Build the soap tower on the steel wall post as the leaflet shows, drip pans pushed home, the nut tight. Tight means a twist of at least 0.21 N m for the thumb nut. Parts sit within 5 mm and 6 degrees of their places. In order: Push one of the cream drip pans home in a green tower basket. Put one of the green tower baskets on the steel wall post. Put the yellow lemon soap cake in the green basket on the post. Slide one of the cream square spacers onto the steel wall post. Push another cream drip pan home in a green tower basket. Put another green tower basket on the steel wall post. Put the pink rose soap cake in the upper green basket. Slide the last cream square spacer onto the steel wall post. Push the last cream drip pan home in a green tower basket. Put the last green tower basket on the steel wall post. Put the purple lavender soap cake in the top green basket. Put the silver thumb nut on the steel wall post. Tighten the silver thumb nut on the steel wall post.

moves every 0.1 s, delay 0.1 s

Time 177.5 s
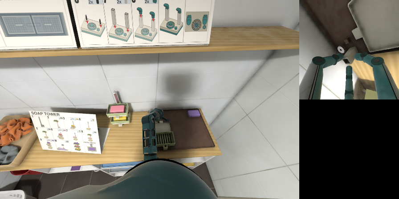C549 R514685367497586551416525452034t500474652i522513653m478513653e505648263 E516549

R501506500
R500503499
hold
R500500500
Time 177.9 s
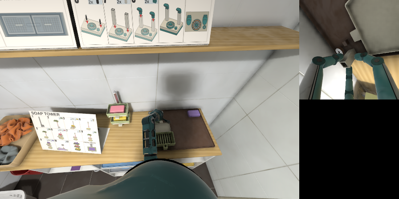C549 R514687366497586551416526452034t500474652i522513653m478513653e505648263 E516549

Rt500502500i497498500m503498500
Rt500505500i495497500m505497500
hold
Rt500505500i495497500m505497500
Rt500499500i495497500m501500500
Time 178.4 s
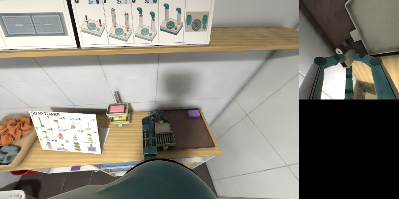C549 R514687366497586551416526452027t500477652i518511653m481511653e505648263 E516549

Rt500499500i495497500
Ri495497500
Ri495497500
Ri495497500
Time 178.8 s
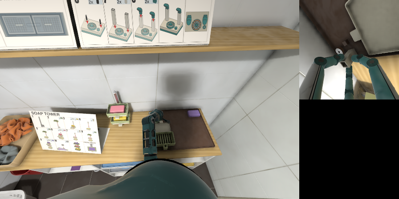C549 R514687367497586551416526452023t500476653i513507653m481511653e505648263 E516549

Ri494497499
Ri494497499
Rt500504499i496497498m506497498
Rt500508497i492495494m511494495
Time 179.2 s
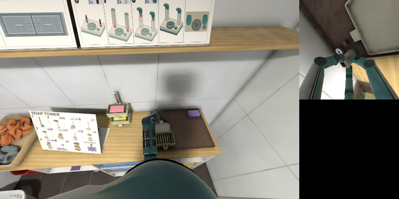C549 R514687366497586551416526452020t500476653i508505653m481511653e505648263 E516549

Rt500512495i488493491m516491492
Rt500512495i488493492m515491492
R500498500m515491492
R500495501t500512495
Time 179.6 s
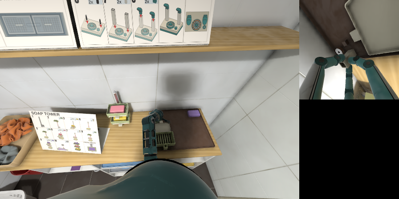C549 R514687366497586550416525452014t500478652i505503651m483510653e505648263 E516549

R500491501m516491491
R500486501
R500483500t500513494i488493492m518490490
R500482500t500514494
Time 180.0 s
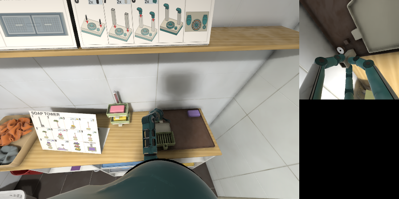C549 R514684366497586551416525452013t500479652i504502650m483510652e505648263 E516549

R500485500
R500490500t500514493m519489489
R500496500t500515493i488493492
Ri488493491m519488488
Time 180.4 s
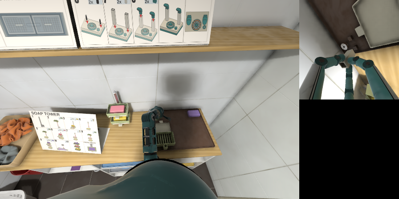C549 R514678366497586551416526452013t500479652i504502650m483510652e505647264 E516549

Rm520488488
Ri487492491m520488488
R499499500t500516492m520487487
R498497500
